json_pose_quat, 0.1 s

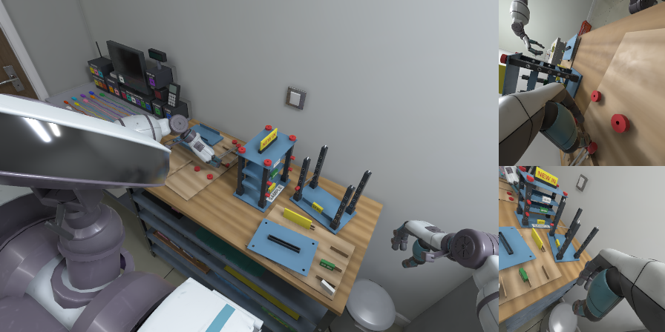R 610 -488 197, 0 1 -100, 89 46 1, 33, tips 22 31 154, 33 84 155, 9 84 154. L 770 317 46, 55 -12 -83, 25 97 3, 11, tips 21 -36 153, 23 -81 155, 9 -54 92. Base. Camera 16 -265 890, 66 34 -67, 50 -86 5
{"right": {"position": [0.610, -0.488, 0.197], "rotation": [0.001, -0.517, -0.856, -0.004], "gripper": 0.033, "thumb": [0.022, 0.031, 0.154], "index": [0.033, 0.084, 0.155], "middle": [0.009, 0.084, 0.154]}, "left": {"position": [0.770, 0.317, 0.046], "rotation": [0.292, 0.126, 0.948, -0.025], "gripper": 0.011, "thumb": [0.021, -0.036, 0.153], "index": [0.023, -0.081, 0.155], "middle": [0.009, -0.054, 0.092]}, "base": [0.000, 0.000, 0.000]}

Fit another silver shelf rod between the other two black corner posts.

{"right": {"thumb": [0.021, 0.031, 0.154], "middle": [0.009, 0.085, 0.154]}, "left": {"position": [0.778, 0.333, 0.065], "rotation": [0.284, 0.129, 0.950, -0.030], "thumb": [0.021, -0.037, 0.153]}}
